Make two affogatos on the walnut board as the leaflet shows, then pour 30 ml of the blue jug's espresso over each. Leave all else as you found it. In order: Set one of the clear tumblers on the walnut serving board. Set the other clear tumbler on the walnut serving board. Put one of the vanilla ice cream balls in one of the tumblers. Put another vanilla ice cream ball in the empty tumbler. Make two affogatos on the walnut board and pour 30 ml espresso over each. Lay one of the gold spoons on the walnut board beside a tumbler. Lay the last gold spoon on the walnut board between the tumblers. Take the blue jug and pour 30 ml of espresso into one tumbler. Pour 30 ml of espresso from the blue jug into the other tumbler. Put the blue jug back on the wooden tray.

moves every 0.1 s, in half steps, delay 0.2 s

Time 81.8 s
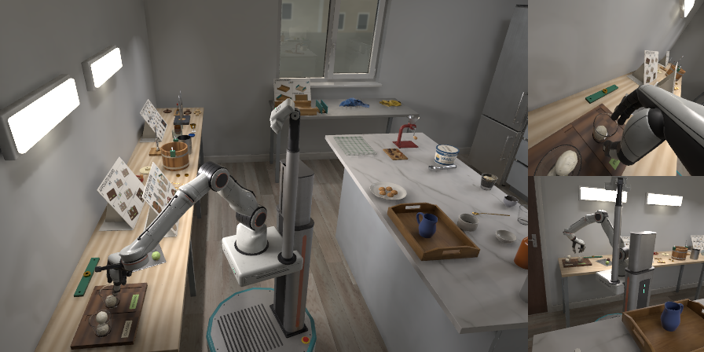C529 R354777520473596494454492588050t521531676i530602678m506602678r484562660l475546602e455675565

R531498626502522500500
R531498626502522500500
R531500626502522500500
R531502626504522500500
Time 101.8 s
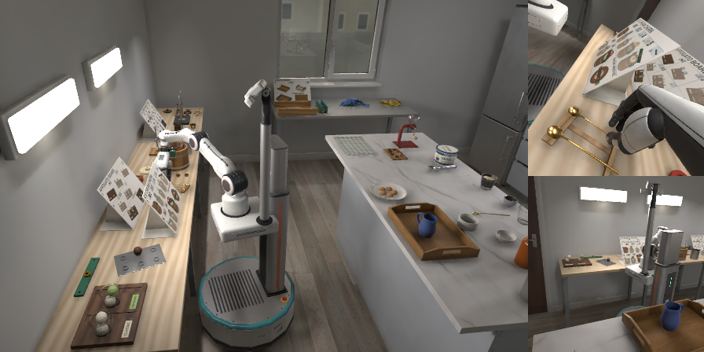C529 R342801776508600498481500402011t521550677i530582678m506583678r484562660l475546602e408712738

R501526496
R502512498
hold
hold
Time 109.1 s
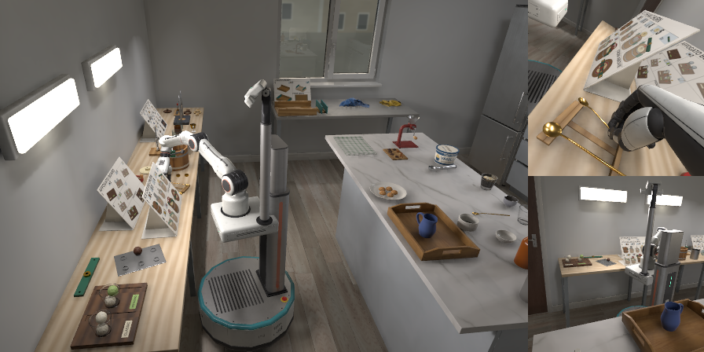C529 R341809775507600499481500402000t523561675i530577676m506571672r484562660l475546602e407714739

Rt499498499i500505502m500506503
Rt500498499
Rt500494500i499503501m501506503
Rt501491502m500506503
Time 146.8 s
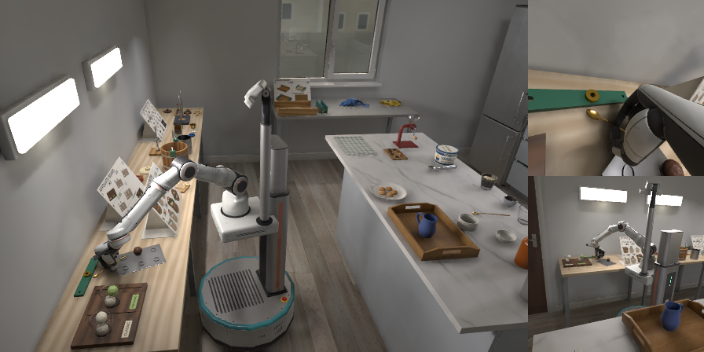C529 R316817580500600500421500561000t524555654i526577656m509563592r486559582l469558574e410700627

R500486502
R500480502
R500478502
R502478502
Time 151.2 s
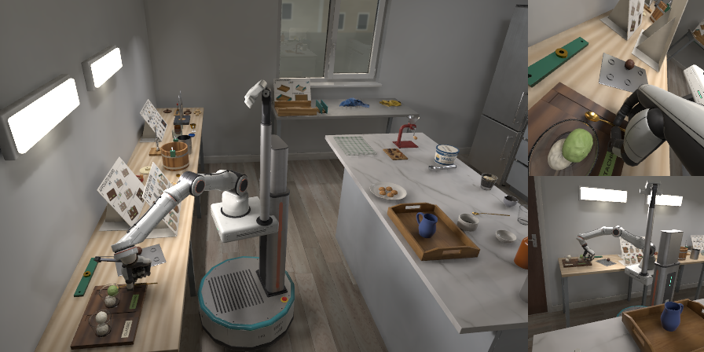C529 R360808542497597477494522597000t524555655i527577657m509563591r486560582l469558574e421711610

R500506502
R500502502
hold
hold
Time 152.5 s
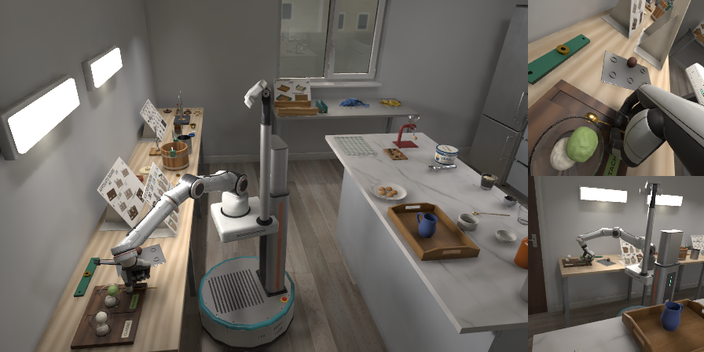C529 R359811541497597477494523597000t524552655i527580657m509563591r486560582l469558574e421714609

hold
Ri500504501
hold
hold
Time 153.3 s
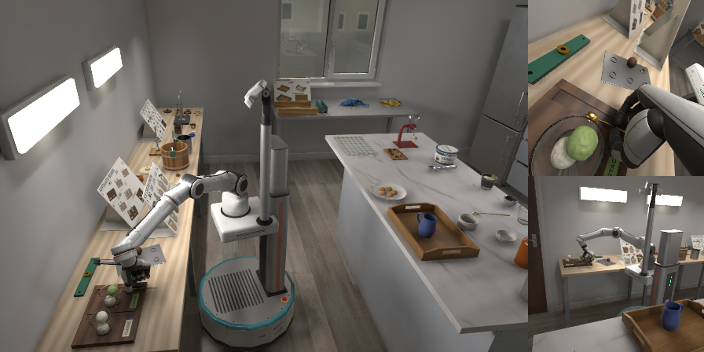C529 R359811541497597477494522597002t524550655i526583656m509563591r486560582l469558574e421714609

hold
Ri499501501
Ri500501501
hold
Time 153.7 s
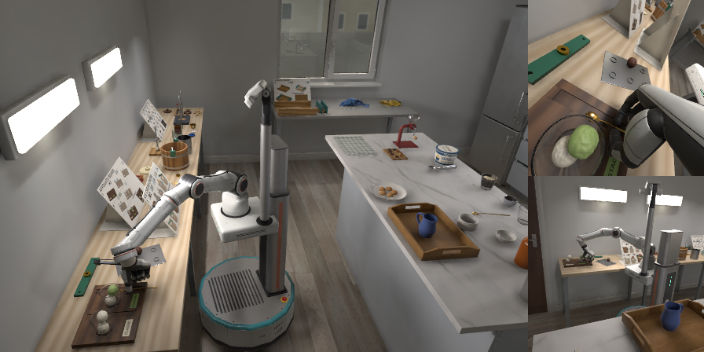C529 R359810541497597477494522597002t524550655i526584657m509563591r486560582l469558574e421714609

R504496501i500500501
R512488503500500502500
R527484505503498506500
R545486509503498512500i500500499m500500501l501500501
R560496511506498515500m500499507r500498506l501498505
R564500510506498515500t501500500m500500509l500499505
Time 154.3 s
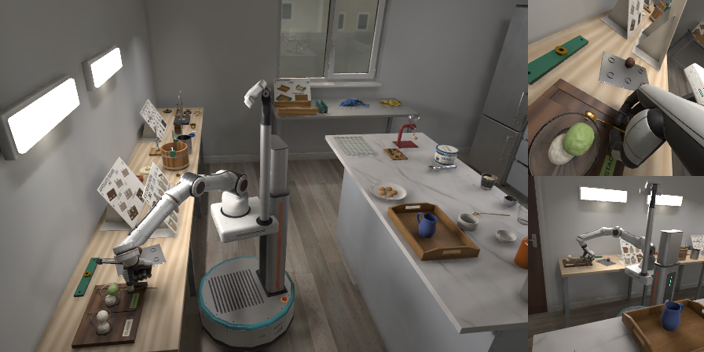C529 R362809542496598478493521597002t524550655i526584658m509563591r486560582l469558574e423711610

R562500511506498513500m500500509r500499504l500499505
R552498510505498511500m500500503r500500503l500500504
R537498508505498509500m499500503r500500503
R519500504m499500503r500500503l501500502
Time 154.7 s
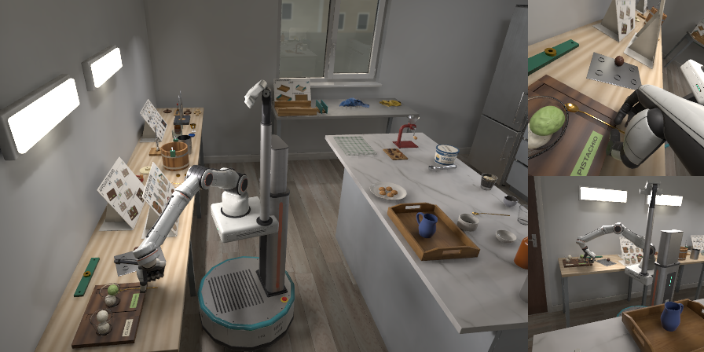C529 R374809544485597482489517598002t524550655i526584657m509563600r486558588l469557579e432702610

R504500503m500500503r500500503l501500502
Rm500500502r500500503
Rm500500502l501499501
R502502504r500499501l501499501
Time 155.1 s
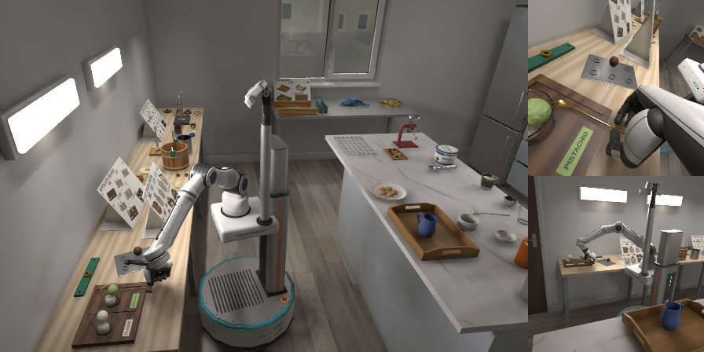C529 R379809544481597484488514598002t524550655i526584657m509562604r486558591l469556583e435700610

R504510503
R504518503
R504518501
R502510502
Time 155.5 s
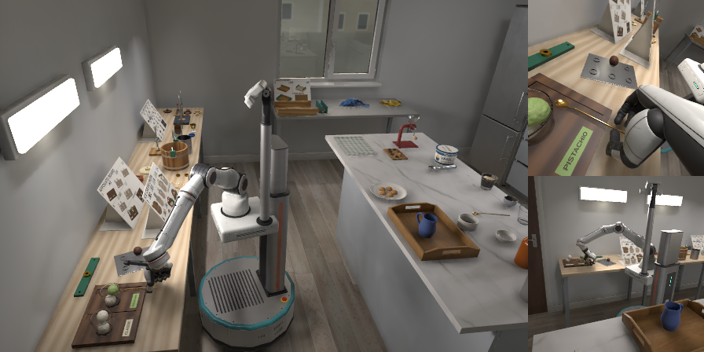C529 R379810545481597484488514598002t524550655i526584657m509562605r486557593l470555585e435700609

R502502502
hold
hold
R500498502t500505500i500495500
hold
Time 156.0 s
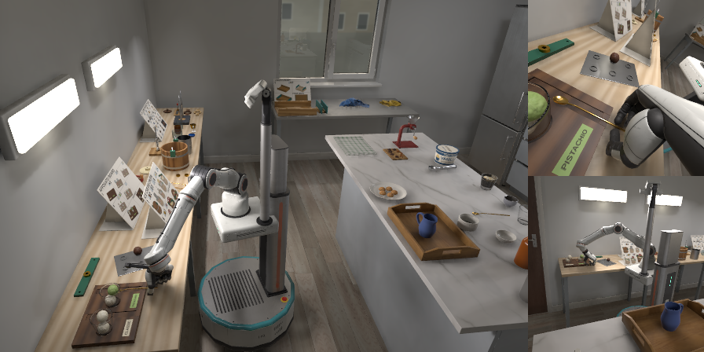C529 R379813545481597484488514598002t524550655i526584657m509562606r486557593l470555585e435702609

Rt500505500i501494500
Rt500504500i501494500
Ri501494500
Rt500500498i500498498
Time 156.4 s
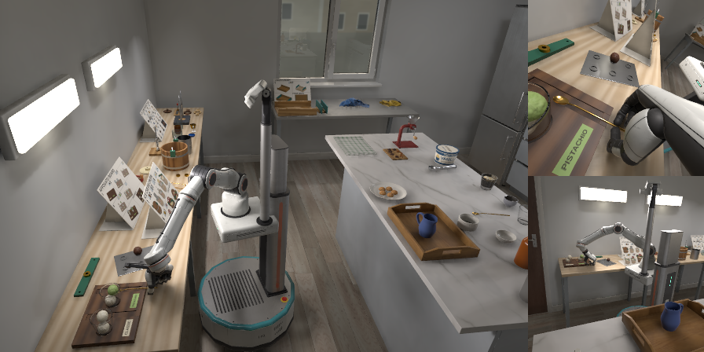C529 R379813544481597484488514598000t525555655i526579657m509562606r486557593l470555585e435702609

Rt500502497i500497497m500500496r500501497l500501497
Rt500503497r500500496l501500496
Rt500504499m500500495r500500496l501501496
Rm500500495r500500496l501501496
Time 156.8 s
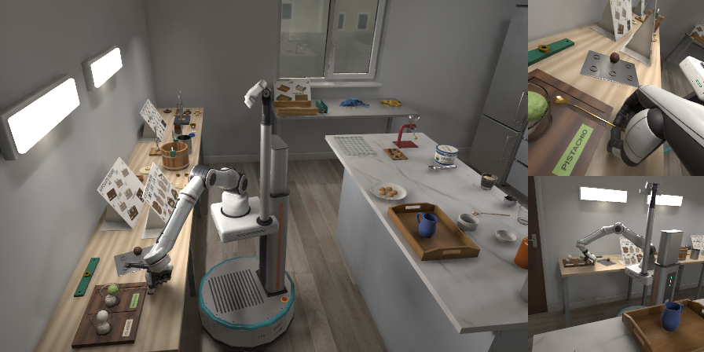C529 R379813545481597484488514598000t524555654i526577657m509562603r486557592l470556583e435702609

Rr500500496
Ri501497499m500500496r500501496l500501497
Rm500500496r500501496l500501497
hold
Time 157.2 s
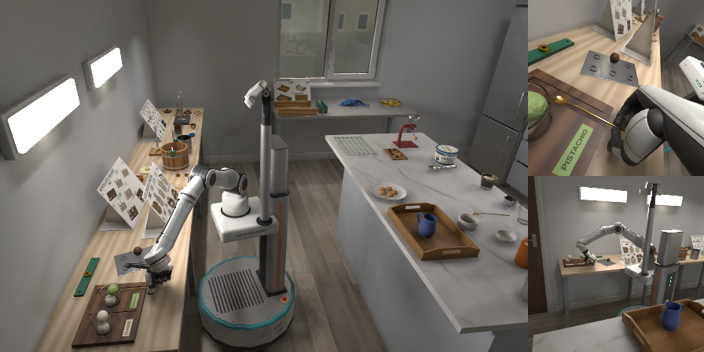C529 R379813544481597484488514598000t524555654i526577657m509562598r486557586l470557578e435702609

Ri500496498m500501496r499501497l500501498
R500496502500500498500
R498492502501500496500
R499488504501500494500r500502499
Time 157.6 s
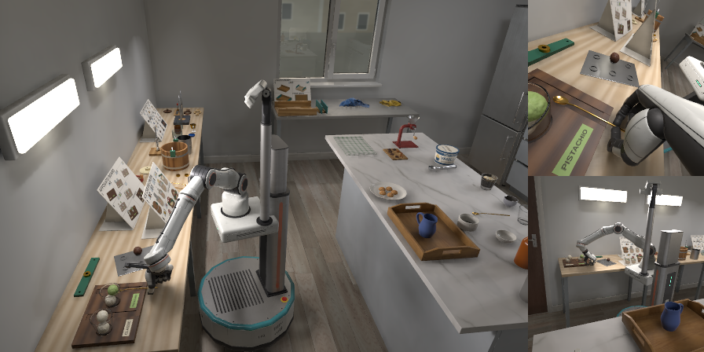C529 R379813544481597484488514598000t524555654i526577657m509563593r486558582l469558575e435702609

R499486504501500494500
R494486503499500494500
R486488502499500494500
R478490503
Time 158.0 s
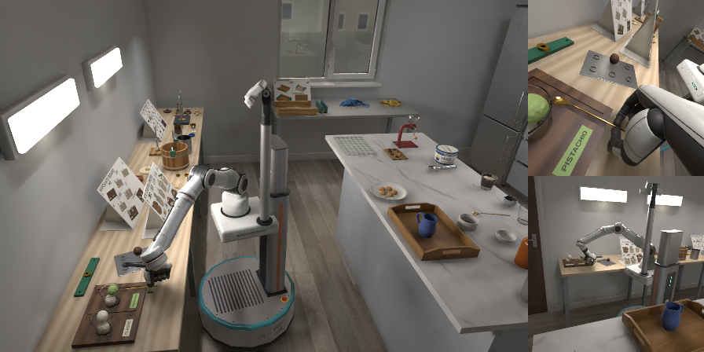C529 R379811545486598485489514598000t524555654i526577657m509563592r486560581l469559574e434702609

R470494502502500498500
R466496500
R464498500
R464498498
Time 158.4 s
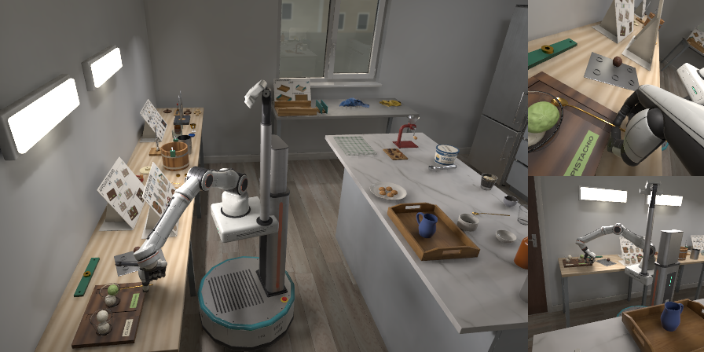C529 R374810545489598485489513599000t524555654i526577657m509563592r486560581l469559574e431704609

R466498498
R469498498
R478498499
R484498500
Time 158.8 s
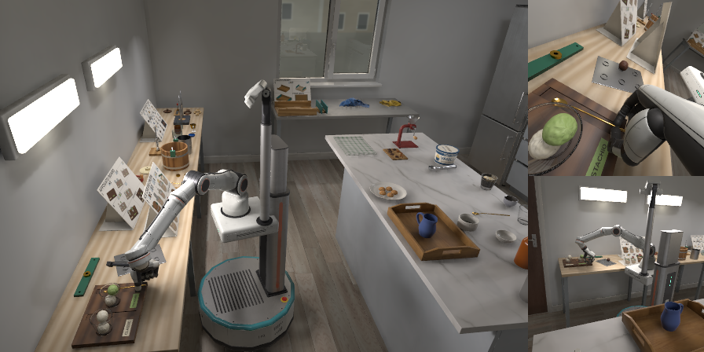C529 R366810544489598486489513599000t524555654i526577657m509563592r486560581l469559574e427709608

R486498500
R490498501
hold
R500498502
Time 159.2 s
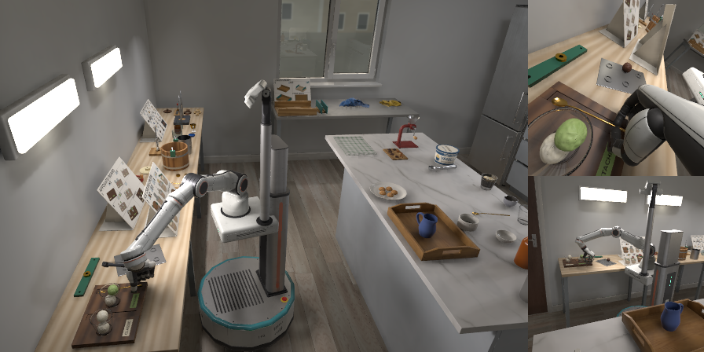C529 R362810544489598485489513598000t524555654i526577657m509563592r486560581l469559574e425712608

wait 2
R500498502498504500500
R500498502498506500500
R498498502500508500500
R500500502500508500500
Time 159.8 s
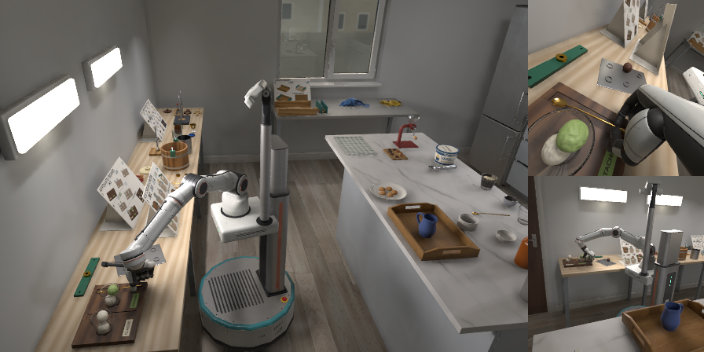C529 R361810543488598485490514599000t524555654i526577657m509563592r486560581l469559574e425712608

R498500500500508500500
R500498502500506500500
R500498502500504500500
hold
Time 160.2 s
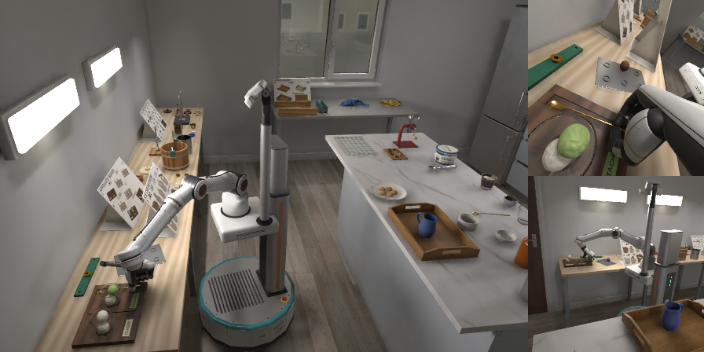C529 R361810543487598486496514599000t524555654i526577657m509563592r486560581l469559574e424715607

hold
hold
R500496502500502500500
R500496504500504500500
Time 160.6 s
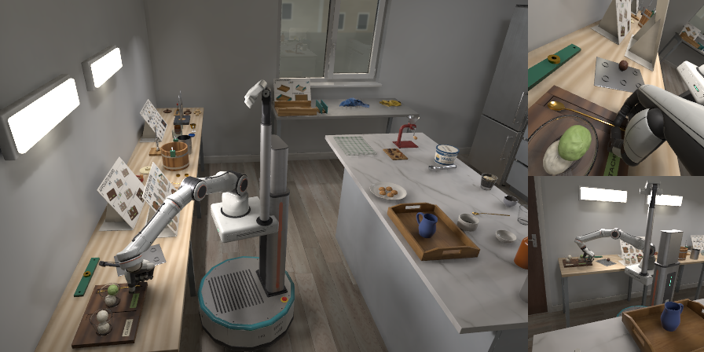C529 R361811543487598486498514599000t524555654i526577657m509563592r486560581l469559574e423716607

R500498504500504500500
R500498504500504500500
hold
hold
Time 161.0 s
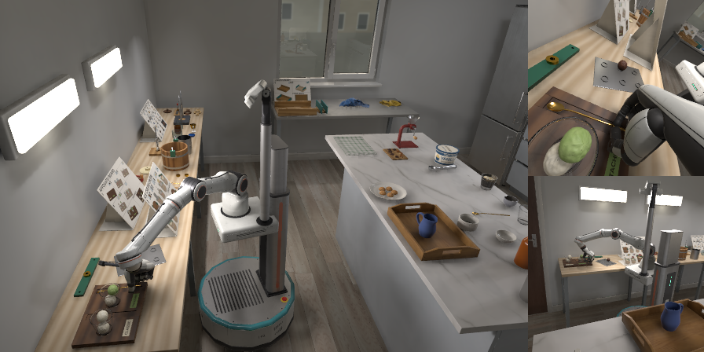C529 R361810544487598487500514599000t524555654i526577657m509563592r486560581l469559574e423717607

hold
Rt501502499i500498499
Rt501500500i500499500
Rt500499500i500501500
Rt500498500i500502500
Rt500498500i500503500
Rt500497500i500503500
